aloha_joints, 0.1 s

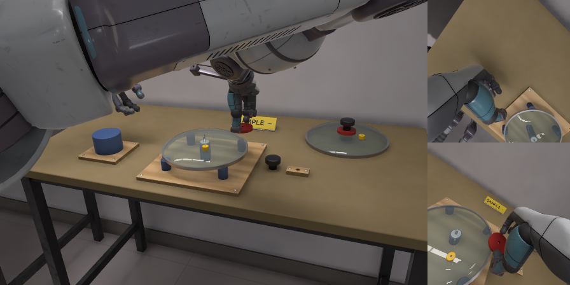R joints -39 123 48 112 55 -49 75, 745 -304 123, -1 0 -100, 100 -6 -1, 30, tips 24 23 135, 25 93 136, 8 56 79. L joints 116 36 -95 80 106 -76 116, 811 69 153, -22 -79 -57, -15 -55 82, 43, tips 21 -27 153, 30 -89 155, 6 -90 154. Torso joints 433. Camera -171 -568 525, 85 33 -42, 34 -94 -5
[2.026, 0.633, -1.653, 1.398, 1.854, -1.323, 2.020, 0.36, 0.021, -0.027, 0.153, 0.030, -0.089, 0.155, 0.006, -0.090, 0.154, -0.672, 2.139, 0.843, 1.960, 0.960, -0.857, 1.305, 0.26, 0.024, 0.023, 0.135, 0.025, 0.093, 0.136, 0.008, 0.056, 0.079, 0.433]

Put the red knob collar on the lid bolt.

[2.022, 0.632, -1.653, 1.397, 1.853, -1.320, 2.018, 0.36, 0.022, -0.027, 0.153, 0.030, -0.089, 0.155, 0.006, -0.091, 0.154, -0.713, 2.225, 0.885, 1.982, 0.929, -0.914, 1.422, 0.13, 0.024, 0.030, 0.133, 0.025, 0.086, 0.134, 0.009, 0.055, 0.079, 0.434]
